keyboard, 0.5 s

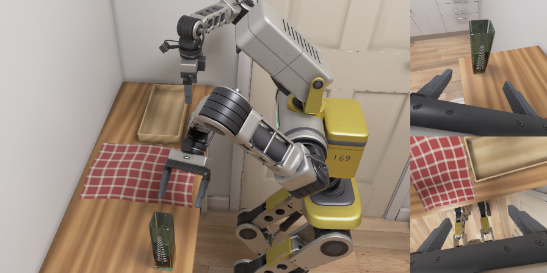R -43 712 1084, 0 100 0, 11 0 99, 110. L -66 810 713, -26 63 -73, -89 15 44, 100. Base. Camera 952, 0 64 77, 100 0 0

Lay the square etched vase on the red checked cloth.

L> a26 f24 s40 k8 q15 j11
